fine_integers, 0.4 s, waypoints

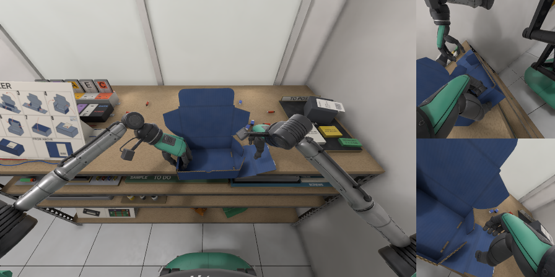R 466 -167 910, 2 0 -100, 100 1 2, 50, tips 15 14 124, 21 79 125, 4 79 125, -12 80 122, -28 82 109. L 428 107 863, -1 -3 -100, 6 100 -3, 7, tips 17 -39 122, 22 -61 125, 4 -60 123, -12 -59 120, -28 -62 110. Base. Head 0 42. Camera 120 0 1335, 68 0 -73, 0 -100 0
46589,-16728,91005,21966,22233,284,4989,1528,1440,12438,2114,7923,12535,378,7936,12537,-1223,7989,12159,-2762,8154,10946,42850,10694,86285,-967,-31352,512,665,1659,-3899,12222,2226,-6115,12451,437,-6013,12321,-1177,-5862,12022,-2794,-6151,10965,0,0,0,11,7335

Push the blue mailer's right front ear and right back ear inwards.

46771,-16665,89705,21867,22311,314,5388,1528,1140,12438,2114,8223,12535,378,8136,12537,-1223,8189,12159,-2762,8454,10946,42846,10817,85930,-975,-31322,523,0,1614,-6345,11052,2034,-4197,11641,410,-5309,12039,-1141,-5492,11887,-2783,-6195,10963,-2,3,-1,7,7334
